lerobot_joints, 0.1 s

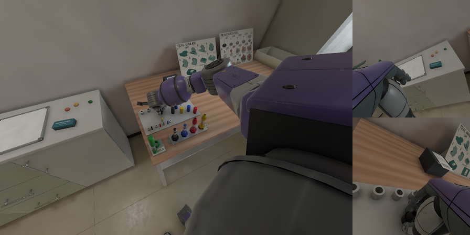R joints 85 47 -103 79 38 -65 109, 541 -348 18, 0 0 -100, 61 -79 0, 17, tips 15 29 124, 24 62 125, 6 61 125, -10 41 64. L joints 96 60 -38 117 73 -106 44, 447 265 445, 0 0 -100, -100 0 0, 96, tips 15 12 123, 21 -106 124, 4 -106 125, -13 -107 122. Torso joints 496. Base. Head -45 50. Camera 104 -54 577, 45 -45 -77, -71 -71 0
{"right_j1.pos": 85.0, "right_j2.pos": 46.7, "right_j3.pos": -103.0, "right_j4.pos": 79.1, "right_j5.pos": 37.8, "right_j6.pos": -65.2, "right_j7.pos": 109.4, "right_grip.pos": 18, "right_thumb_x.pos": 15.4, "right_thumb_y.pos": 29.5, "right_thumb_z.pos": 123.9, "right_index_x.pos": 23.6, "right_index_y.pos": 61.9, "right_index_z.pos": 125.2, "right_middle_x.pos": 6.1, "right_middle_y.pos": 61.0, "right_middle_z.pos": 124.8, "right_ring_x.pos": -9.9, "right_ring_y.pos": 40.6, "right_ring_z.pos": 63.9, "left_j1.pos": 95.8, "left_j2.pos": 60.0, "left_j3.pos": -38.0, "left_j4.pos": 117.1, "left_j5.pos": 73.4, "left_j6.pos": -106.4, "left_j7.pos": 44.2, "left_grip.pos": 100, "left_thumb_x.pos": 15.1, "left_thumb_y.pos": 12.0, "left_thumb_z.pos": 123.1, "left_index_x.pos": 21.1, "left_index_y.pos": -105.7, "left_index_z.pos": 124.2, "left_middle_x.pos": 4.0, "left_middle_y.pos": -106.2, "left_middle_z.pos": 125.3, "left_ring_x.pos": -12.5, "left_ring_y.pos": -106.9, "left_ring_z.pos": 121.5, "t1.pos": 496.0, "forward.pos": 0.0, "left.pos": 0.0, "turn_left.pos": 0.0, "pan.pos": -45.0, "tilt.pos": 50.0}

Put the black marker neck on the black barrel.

{"right_j1.pos": 86.4, "right_j2.pos": 48.8, "right_j3.pos": -103.9, "right_j4.pos": 82.4, "right_j5.pos": 37.6, "right_j6.pos": -64.4, "right_j7.pos": 107.6, "right_grip.pos": 2, "right_thumb_x.pos": 16.3, "right_thumb_y.pos": 41.3, "right_thumb_z.pos": 120.9, "right_index_x.pos": 22.6, "right_index_y.pos": 55.4, "right_index_z.pos": 123.2, "right_middle_x.pos": 6.0, "right_middle_y.pos": 55.2, "right_middle_z.pos": 122.7, "right_ring_x.pos": -9.9, "right_ring_y.pos": 40.5, "right_ring_z.pos": 61.1, "left_j1.pos": 95.7, "left_j2.pos": 60.0, "left_j3.pos": -38.0, "left_j4.pos": 117.1, "left_j5.pos": 73.4, "left_j6.pos": -106.3, "left_j7.pos": 44.3, "left_grip.pos": 100, "left_thumb_x.pos": 15.1, "left_thumb_y.pos": 12.0, "left_thumb_z.pos": 123.1, "left_index_x.pos": 21.1, "left_index_y.pos": -105.7, "left_index_z.pos": 124.2, "left_middle_x.pos": 4.0, "left_middle_y.pos": -106.2, "left_middle_z.pos": 125.3, "left_ring_x.pos": -12.5, "left_ring_y.pos": -106.9, "left_ring_z.pos": 121.5, "t1.pos": 496.2, "forward.pos": 0.0, "left.pos": 0.0, "turn_left.pos": 0.0, "pan.pos": -45.0, "tilt.pos": 50.0}
